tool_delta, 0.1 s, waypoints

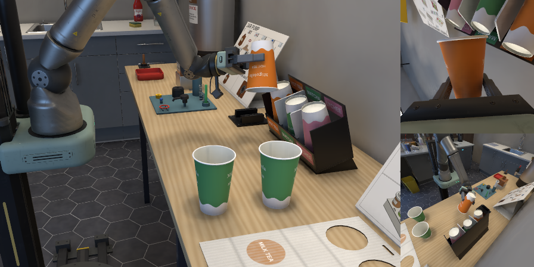R 177 245 1101, 90 -18 -39, 43 40 81, 63. Camera 502, 0 39 92, 100 0 0

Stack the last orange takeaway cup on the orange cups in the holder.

R488507502505500517499
